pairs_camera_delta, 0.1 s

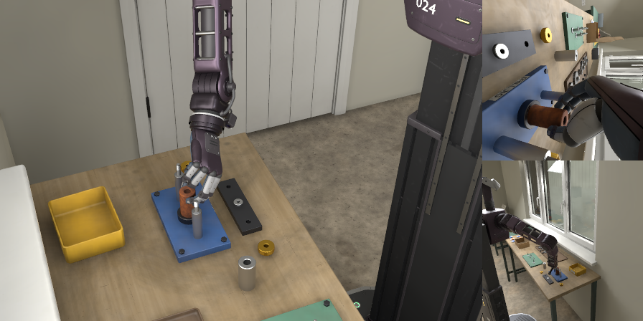R -95 60 1252, -56 78 27, 48 57 -67, 23, tips 13 21 104, 20 57 105, 5 57 105, -8 33 52, -17 33 47. Base. Camera 939, 0 -76 -65

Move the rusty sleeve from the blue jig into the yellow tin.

position x=-1 y=-23 z=-20 rotation rx=+0.0 ry=-0.3 rz=+0.3 grip=-15 thumb thumb_x=+2 thumb_y=+26 thumb_z=-9 index index_x=-2 index_y=-15 index_z=-4 middle middle_x=+0 middle_y=-14 middle_z=-5 ring ring_x=+0 ring_y=+0 ring_z=-2 little little_x=+0 little_y=+0 little_z=-1
